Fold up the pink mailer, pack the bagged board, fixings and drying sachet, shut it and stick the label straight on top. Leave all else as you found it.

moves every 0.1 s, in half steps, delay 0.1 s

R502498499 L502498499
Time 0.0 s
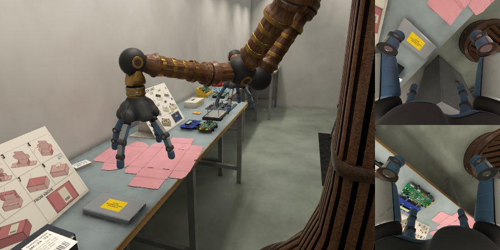C518 R568597650500600500457500410195t500390679i609500679m500609679r391500679e577543547 L458584458500600500543500590196t500610679i610500679m500390679r390500679e550529505

hold
L497498502501502502500
L490494507501504502500
L482490512502506503500
L473488518503510505500e485498495
L468484524503512505500e483500492
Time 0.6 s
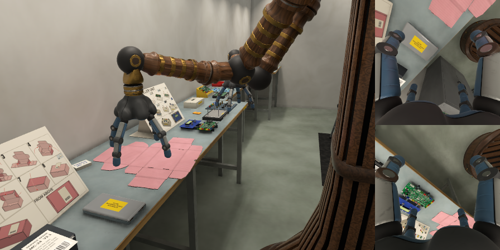C518 R568597650500600500457500410195t500390679i609500679m500609679r391500679e577543548 L454582461498600501548500588196t500610679i610500679m500390679r390500679e548528505

L462480530504514507500e481496493
L455476534506518508500e479494494
L452472539504520509500e476494492
L450468545504522509500e474494493
L448466549504524509500e473494492
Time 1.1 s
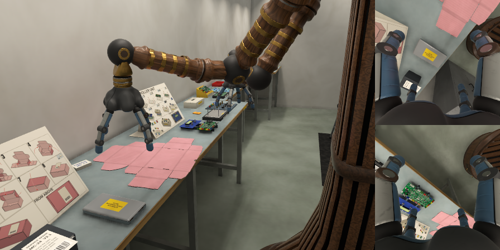C518 R568597650500600500457500410195t500390679i609500679m500609679r391500679e577543548 L440575472492600505562501578196t500610679i610500679m500390679r390500679e542527503

L446464552505526511500e471494488
L445462555503528512500e470492487
L447462557503530512500e468492488
L449462560502532511500e467492486
L451462561502534511500e465492483
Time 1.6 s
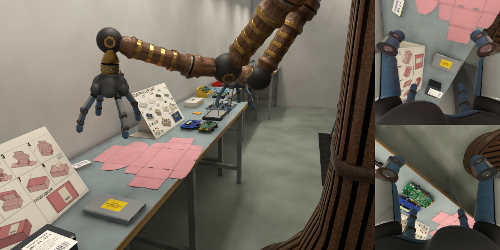C518 R568597650500600500457500410195t500390679i609500679m500609679r391500679e577543547 L425565488485598510581506558196t500610679i610500679m500390679r390500679e534525500

R501498497 L456462560501534512500e466492482
L462466559499536510500e468492480
L468470560498536508500e467492479
L473476556497536507500e466492477
L478482553496536505500e467492476
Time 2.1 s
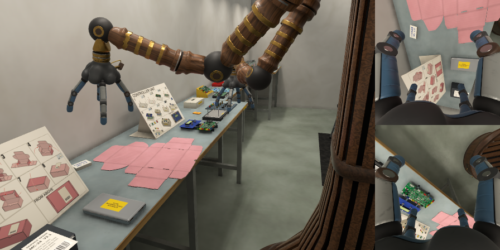C518 R568597650500600500457500410195t500390679i609500679m500609679r391500679e577543547 L414557506483598513595513527196t500610679i610500679m500390679r390500679e525523495

L481488548494536506500e467494476
L488496544493536504500e469494475
L494502538493534500500e471492474
L498508533493532500500e471492474
L500514526492532498500e472494473
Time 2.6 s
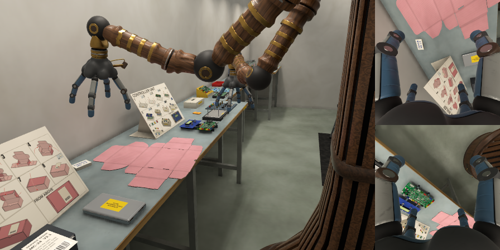C518 R568597650500600500457500410195t500390679i609500679m500609679r391500679e577542547 L410556518485598510599515493196t500610679i610500679m500390679r390500679e517521488

L505520518491530497500e472494473
L508524512489528495500e473492474
L509528506489526495500e476492475
L510530501489524495500e477492477
L511532495491522494500e479494476
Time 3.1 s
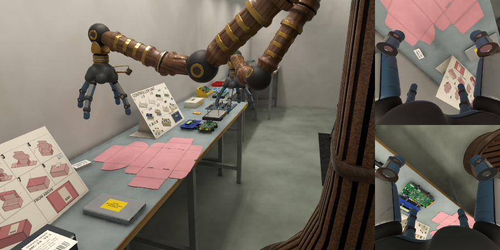C518 R568597650500600500457500410195t500390679i609500679m500609679r391500679e577542547 L412564521492600502593508465196t500610679i610500679m500390679r390500679e511521480

L512534490490520492500e480494477
L513534487490520492500e481492482
L512530485491516494500e483492482
L512528485493514493500e485492484
L512528482493512493500e484492487
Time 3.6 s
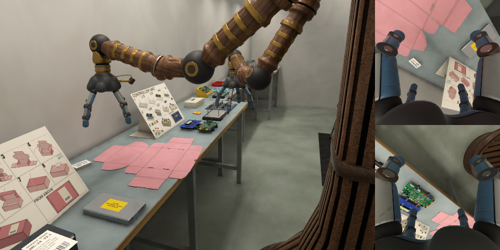C518 R568597650500600500457500410195t500390679i609500679m500609679r391500679e577543547 L415574518499600493586498449196t500610679i610500679m500390679r390500679e508521474

L512524482494510494500e487494487
L511520483494508494500e489492491
L508516487497506495500e488490493
L507512488498504497500e489490495
L506508491498504497500e492492498
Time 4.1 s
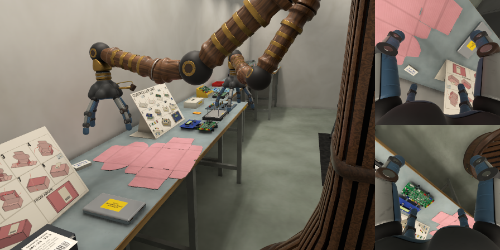C518 R568597650500600500457500410195t500390679i609500679m500609679r391500679e577542547 L417579514503599488582491443196t500610679i610500679m500390679r390500679e506521471

hold
hold
hold
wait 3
L505498497
L505496497
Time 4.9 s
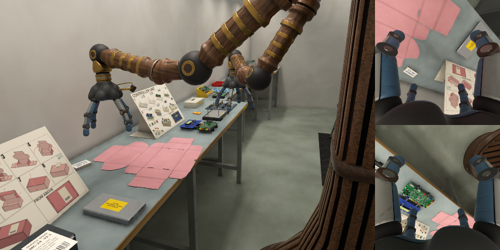C518 R568597650500600500457500410195t500390679i609500679m500609679r391500679e577543547 L418580514503599487581490443196t500610679i610500679m500390679r390500679e506521471

hold
hold
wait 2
L501496502
L501492509501500502500
L499488520502502503500e489486505
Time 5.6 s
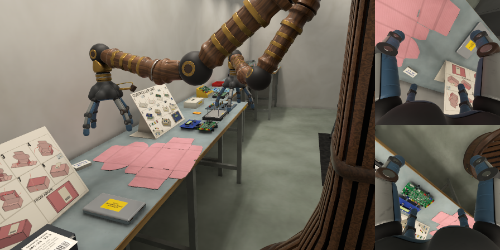C518 R568597650500600500457500410195t500390679i609500679m500609679r391500679e577543547 L418579514503599487581490443196t500610679i610500679m500390679r390500679e506521471

L497484528503502505500e486482504
L497480535505502504500e484478508
L498474544508504504500e482476509
L499470553508504504500e481472510
L501468559508504504500e479468512
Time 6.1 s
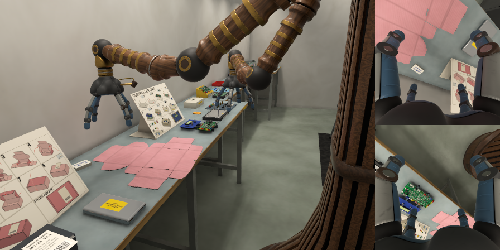C518 R568597650500600500457500410195t500390679i609500679m500609679r391500679e577543547 L417574525499600492580496440196t500610679i610500679m500390679r390500679e503517472

L501468564509502506500e477466513
L504466567509502506500e477464513
L509464571511504505500e477462513
L513464571509504503500e476460511
L515466567509502503500e474458512
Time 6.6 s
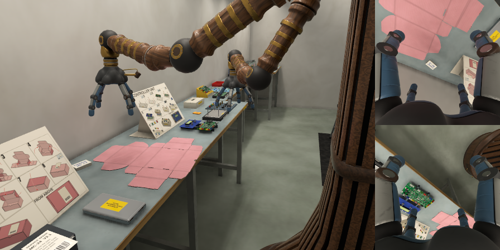C518 R568597650500600500457500410195t500390679i609500679m500609679r391500679e577543547 L417566544494600499578504438196t500610679i610500679m500390679r390500679e498508475

L517470566510502501500e477456513
L521472561510502501500e474456512
L522474555507500500500e475454509
L524478547506498498500e476452511
L523482542506496498500e478452510
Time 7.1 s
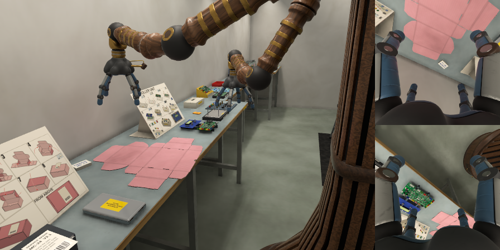C518 R568597650500600500457500410195t500390679i609500679m500609679r391500679e577543547 L422559562492600504578509438196t500610679i610500679m500390679r390500679e492498477

L522488533505494497500e479452509
L520492523504492495500e481454510
L518494517501492494500e485454510
L515496509501490494500e484454508
L511498502501488494500e484456505
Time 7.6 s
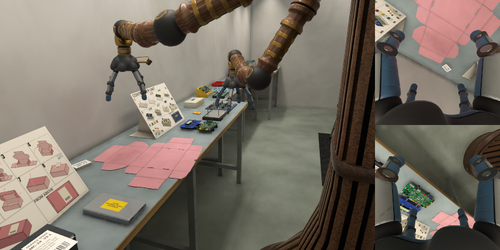C518 R568597650500600500457500410195t500390679i609500679m500609679r391500679e577543547 L427557570495600505582507444196t500610679i610500679m500390679r390500679e486486477

L507500496499486496500e487456506
L502502489499486496500e488460508
L499500484499486496500e488462508
L498502482498484497500e492466510
L497500481498484497500e493468512
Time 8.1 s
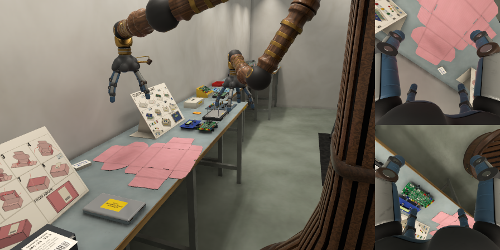C518 R568597650500600500457500410195t500390679i609500679m500609679r391500679e577543547 L428558568498600504590504456196t500610679i610500679m500390679r390500679e482476475

L495500477498486497500e496474508
L492500477498486497500e498476508
L492500477498486497500e499478513
L490498481499488498500e501480512
L493498483497490499500e503486512
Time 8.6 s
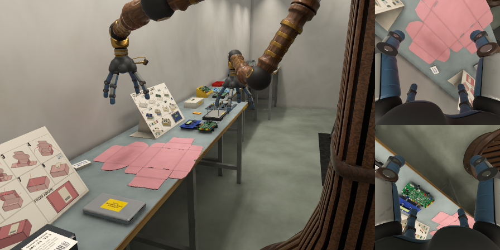C518 R568597650500600500457500410195t500390679i609500679m500609679r391500679e577543547 L426559564500600501595501468196t500610679i610500679m500390679r390500679e480470474

L496498486498492501500e502490511
L498498489500496500500e502494511
L500498493500498500500
L501498494500498500500
hold
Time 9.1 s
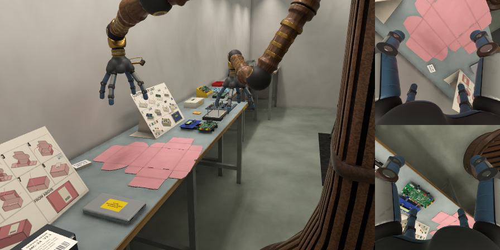C518 R568597650500600500457500410195t500390679i609500679m500609679r391500679e577543547 L424559561500600500597500474196t500610679i610500679m500390679r390500679e479467473

hold
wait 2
R500496500501500502500
R492494503502502503500
R487494506501504504500e497498509
R482490509502504506500e500498514
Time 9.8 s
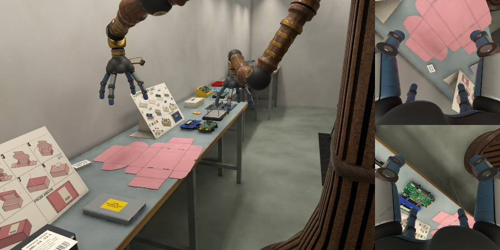C518 R566596651499600501456500410195t500390679i609500679m500609679r391500679e577542548 L424559561500600500597500475196t500610679i610500679m500390679r390500679e479467473

R477488513503504508500e498498516
R471486514501504509500e495498518
R465484516502506511500e497498521
R461480521503508512500e497496521
R457476521503508515500e498496523
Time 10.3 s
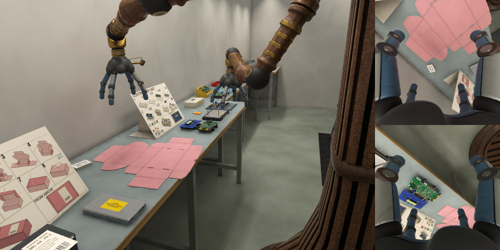C518 R558593655491600502452498412195t500390679i609500679m500609679r391500679e577542553 L424559561500600500597500475196t500610679i610500679m500390679r390500679e479467473

R454474521501508516500e498496526
R452472522501508516500e499498527
R448468523502510518500e502498528
R447466521500510519500e503496529
R446466519499510520500e504496531
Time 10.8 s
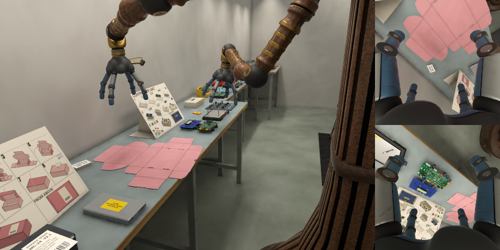C518 R545586662479598504446492416195t500390679i609500679m500609679r391500679e577542558 L424559561500600500597500475196t500610679i610500679m500390679r390500679e479467473

R444464518497510521500e505498533
R443462516496510519500e506498534
R444460513494510521500e507496536
R445460508492510520500e509496535
R447462504490510518500e510498537
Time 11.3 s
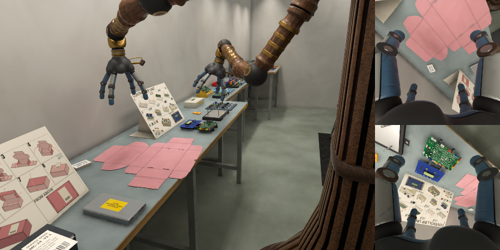C518 R527575667461592503440477423195t500390679i609500679m500609679r391500679e580541569 L424559561500600500597500475196t500610679i610500679m500390679r390500679e479467473

R451464501489510519500e513498537
R453464498486508519500e515498538
R454468492484508515500e517496537
R458472487481508515500e519498536
R463474484480508513500e519498536
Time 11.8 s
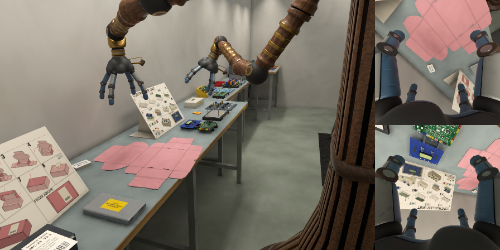C518 R514567667450586496438460432195t500390679i609500679m500609679r391500679e583541577 L424559561500600500597500475196t500610679i610500679m500390679r390500679e479467473

R470476479477508513500e520498534
R472480475476506511500e522498533
R477486472474506508500e522498533
R482488469473506506500e524498532
R486492468472506504500e525498531
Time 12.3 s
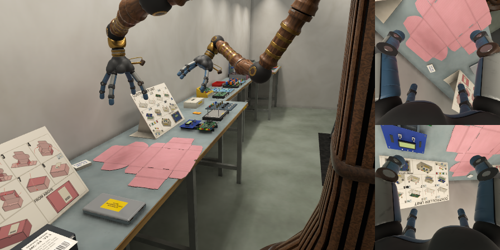C518 R504562660441578480438440450195t500390679i609500679m500609679r391500679e591541587 L424559561500600500597500475196t500610679i610500679m500390679r390500679e479467473

R491496465471506503500e524496530
R496498462468506499500e525498527
R500502460469506497500e525498527
R503504462469504497500e524498525
R506506462468504495500e525496524
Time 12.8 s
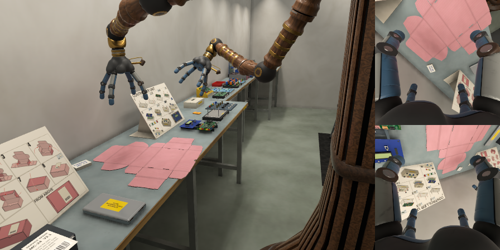C518 R502561650440571463434430473195t500390679i609500679m500609679r391500679e599542593 L424559561500600500597500475196t500610679i610500679m500390679r390500679e479467473

R508506461470504494500e524498522
R512508461468504492500e524498518
R515508461470504491500e522498519
R516508466470504491500e521498517
R517510467472504490500e520498516
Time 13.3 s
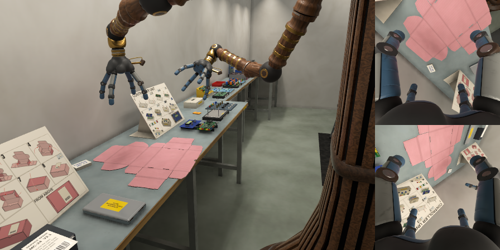C518 R505564640443562446428431497195t500390679i609500679m500609679r391500679e607543597 L424559561500600500597500475196t500610679i610500679m500390679r390500679e479467473

R517510467473504489500e519496514
R518508469473504489500e519496514
R518508469475502490500e518498512
R517508472477502491500e515498512
R517506475479502490500e514496510
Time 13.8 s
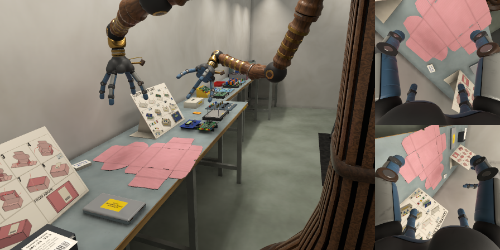C518 R509567631447552433421441516195t500390679i609500679m500609679r391500679e614544598 L424559561500600500597500475196t500610679i610500679m500390679r390500679e479467473

R516504477482502490500e511496509
R515504478483502492500e508498509
R514504481486502493500e507498507
R512504485488500493500e506496508
R510502486489500495500e502494511
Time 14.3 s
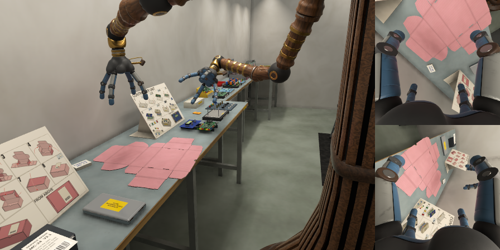C518 R513568626449546427417451527195t500390679i609500679m500609679r391500679e617544598 L424559561500600500597500475196t500610679i610500679m500390679r390500679e479467473

R508500490492500496500e501496509
R506500491496500498500e500496507
R503498493497500499500
hold
R502498496
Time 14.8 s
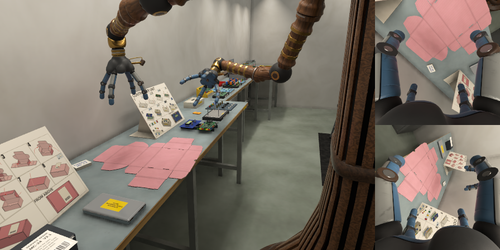C518 R514569624450542424416455530195t500390679i609500679m500609679r391500679e619544599 L424559561500600500597500475196t500610679i610500679m500390679r390500679e479467473

hold
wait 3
R502496496
R501494494
hold
hold
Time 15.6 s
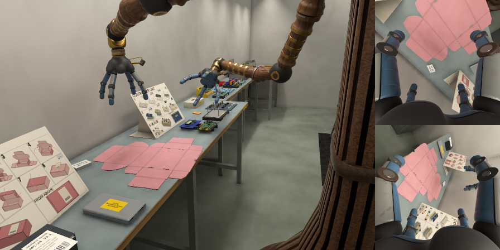C518 R514568624451542424416455530195t500390679i609500679m500609679r391500679e619544598 L424559561500600500597500475196t500610679i610500679m500390679r390500679e479467473

R502498496
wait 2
R499496496502500499500
R492492491502498496500
R486486486506496494500
R480482480510494493500e487486520
R473478474513494491500e486482526
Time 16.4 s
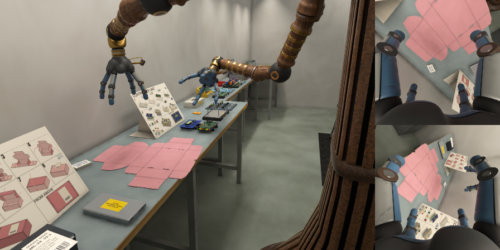C518 R512567622454546424414457527195t500390679i609500679m500609679r391500679e617543600 L424559561500600500597500475196t500610679i610500679m500390679r390500679e479467473

R469472470516492487500e481480529
R464468464517492486500e475478531
R461466456520490487500e473474532
R460466447523490487500e472470533
R460464440527492487500e469470533
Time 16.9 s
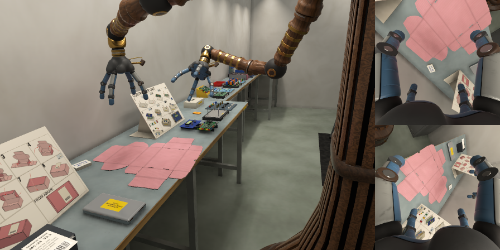C518 R503560613466564431407465513195t500390679i609500679m500609679r391500679e612538607 L424559561500600500597500475196t500610679i610500679m500390679r390500679e479467473

R462464432528492488500e467466534
R466468424530490487500e465462535
R472472418531492489500e463460534
R477474410533492492500e462460533
R486478406533492495500e460458534
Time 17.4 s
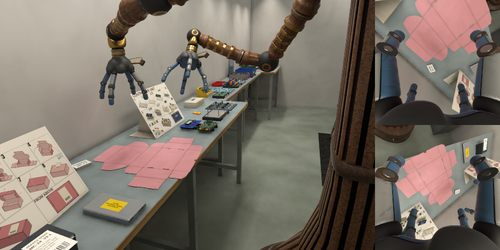C518 R493553593480585451403475497195t500390679i609500679m500609679r391500679e604528616 L424559561500600500597500475196t500610679i610500679m500390679r390500679e479467473

R494484403531492496500e460456531
R504490401531492499500e458454528
R515494404531492499500e460452526
R526500406527492501500e461452524
R536506409526492502500e462452523
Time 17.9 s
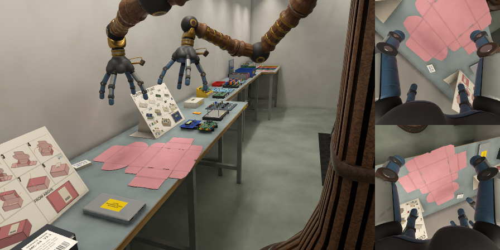C518 R494550571485596476403481484195t500390679i609500679m500609679r391500679e596519622 L424559561500600500597500475196t500610679i610500679m500390679r390500679e479467473

R545512415524492503500e463452520
R553516424521492506500e466454518
R561518433518490505500e469454518
R565520443515490505500e471456514
R568520450514492503500e472456512
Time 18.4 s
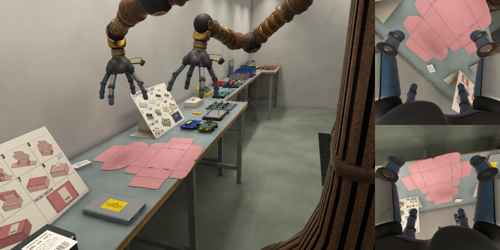C518 R508555548481598498406481471195t500390679i609500679m500609679r391500679e585503629 L424559561500600500597500475196t500610679i610500679m500390679r390500679e479467473

R571520458511492502500e473458510
R569518466508494502500e478462510
R566516476507494500500e481466508
R562514481506494498500e481466508
R558514486504496499500e486470507
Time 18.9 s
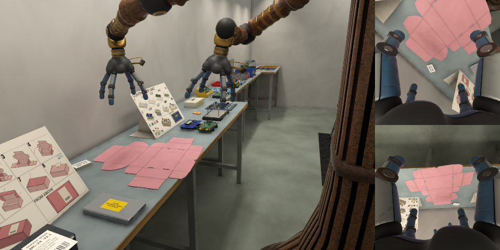C518 R526560539478597507409482464195t500390679i609500679m500609679r391500679e579493631 L424559561500600500597500475196t500610679i610500679m500390679r390500679e479467473

R551510490503496501500e490474507
R542506494502496499500e492478506
R533506495e492480503
R524504496502498499500e494486502
R515500497e498494501
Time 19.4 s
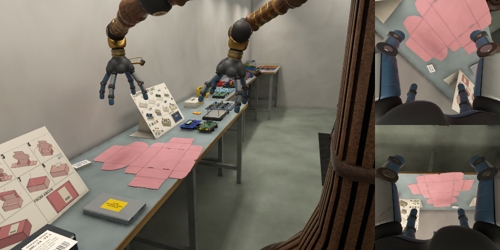C518 R538563538477597509410482461195t500390679i609500679m500609679r391500679e576488632 L424559561500600500597500475196t500610679i610500679m500390679r390500679e479467473

hold
R502500499
R502500499
hold
hold
hold
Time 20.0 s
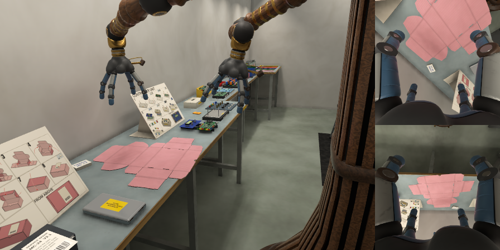C518 R539563538477597509410483460195t500390679i609500679m500609679r391500679e576488632 L424559561500600500597500475196t500610679i610500679m500390679r390500679e479467473

hold
R502500499
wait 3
Lt500504498i504500498m500496498r496500498
Lt500513492i513500493m500487493r487500493
Lt500521485i522500487m500478487r478500487
Lt500522483i524500485m500476485r476500485
Lt500514488
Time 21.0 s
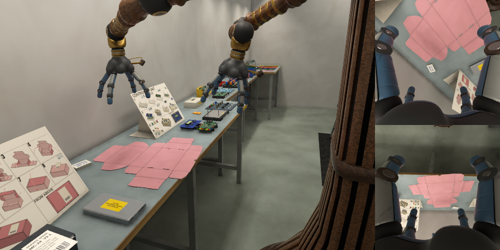C518 R539563538477597509410483460195t500390679i609500679m500609679r391500679e576488632 L424559561500600500597500475196t500629665i629500668m500371668r371500668e479467473

Lt500507493
Li504500497m500496497r496500497
hold
hold
R502504499 L503502498
R502512499e500510500 L503510498e507516517
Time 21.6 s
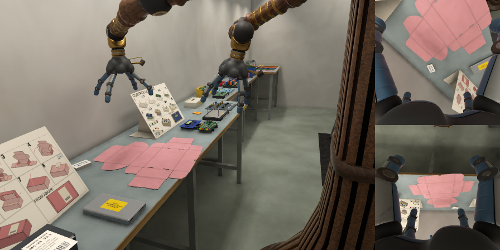C518 R539564538477597509410483460195t500390679i609500679m500609679r391500679e577488632 L424559561500600500597500475196t500637658i638500662m500362662r362500662e479467473

R503522498e498522501 L502520496e505526516
R501530497e500532500 L502530496e505536516
R501536497e501536502 L503536498e507542514
R502546499e503540501 L503544498e508548516
R502548499e503542501 L503546498e509550518
